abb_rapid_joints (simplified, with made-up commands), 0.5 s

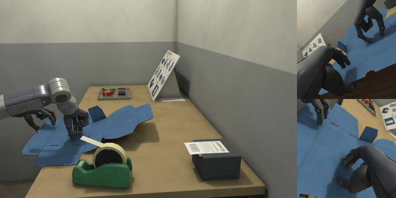R joints 11 45 -31 61 54 -82 -61, 560 -50 17, 1 1 -100, 21 98 2, 30, tips 16 27 123, 24 72 125, 6 73 125, -10 41 65, -22 39 59. L joints -40 -12 -9 106 -68 -60 74, 426 56 16, 56 8 -82, -81 -11 -57, 44, tips 14 -16 125, 24 -74 126, 6 -74 125, -10 -40 66, -21 -39 60. Torso joints 530. Base. Camera 768 -1007 422, 8 96 -27, 100 -9 -1
T_ROB_R: MoveAbsJ [10.6,44.6,-30.6,61.5,54.2,-81.8,-60.6], v10, fine, tool0;
T_ROB_R: g_MoveTo 30.2;
T_ROB_R: Set_thumb [15.6,27.1,122.9];
T_ROB_R: Set_index [23.8,71.8,125.0];
T_ROB_R: Set_middle [6.3,72.7,125.0];
T_ROB_R: Set_ring [-9.9,40.6,64.9];
T_ROB_R: Set_little [-21.7,39.3,58.7];
T_ROB_L: MoveAbsJ [-40.2,-12.0,-8.9,105.7,-68.1,-60.0,73.9], v10, fine, tool0;
T_ROB_L: g_MoveTo 43.5;
T_ROB_L: Set_thumb [14.3,-15.8,124.7];
T_ROB_L: Set_index [23.5,-74.4,125.7];
T_ROB_L: Set_middle [6.2,-74.4,125.0];
T_ROB_L: Set_ring [-10.0,-39.9,66.2];
T_ROB_L: Set_little [-20.9,-38.9,59.6];
Set_torso [530.4];
Set_base [0.0,0.0,0.0];

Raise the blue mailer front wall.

T_ROB_R: MoveAbsJ [10.5,43.7,-30.9,59.7,53.5,-80.5,-61.8], v30, fine, tool0;
T_ROB_R: g_MoveTo 37.9;
T_ROB_R: Set_thumb [15.0,20.2,124.7];
T_ROB_R: Set_index [24.1,73.0,124.9];
T_ROB_R: Set_middle [6.4,73.2,124.8];
T_ROB_R: Set_ring [-9.9,40.6,65.0];
T_ROB_R: Set_little [-21.4,39.3,58.8];
T_ROB_L: MoveAbsJ [-33.5,6.3,-3.4,109.9,-37.6,-73.5,41.4], v150, fine, tool0;
T_ROB_L: g_MoveTo 31.5;
T_ROB_L: Set_thumb [16.0,-23.2,123.7];
T_ROB_L: Set_index [24.0,-74.6,125.9];
T_ROB_L: Set_middle [6.2,-74.5,125.0];
T_ROB_L: Set_ring [-9.4,-40.0,66.3];
T_ROB_L: Set_little [-20.5,-38.9,59.6];
Set_torso [529.4];
Set_base [0.2,0.0,0.0];
